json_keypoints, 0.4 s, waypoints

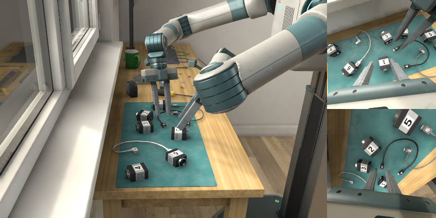R 533 -8 59, -11 32 -94, -95 -31 0, 31. L 471 92 71, 48 -8 -87, -18 -98 0, 62. Base. Camera 606 1150 611, -6 -91 -42, -100 5 3
{"right": {"points": [545.6, -46.9, 172.2, 557.4, 0.0, 59.4, 508.5, -15.8, 59.4]}, "left": {"points": [413.5, 102.4, 176.2, 463.8, 52.0, 71.3, 478.1, 132.3, 71.3]}, "base": [0.0, 0.0, 0.000]}

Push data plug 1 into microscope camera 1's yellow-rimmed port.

{"right": {"points": [545.1, -46.0, 172.6, 557.0, 0.8, 59.8, 508.1, -15.0, 59.7]}, "left": {"points": [409.3, 87.9, 164.7, 464.1, 40.1, 60.9, 473.2, 121.7, 60.6]}, "base": [0.1, 0.0, 0.000]}
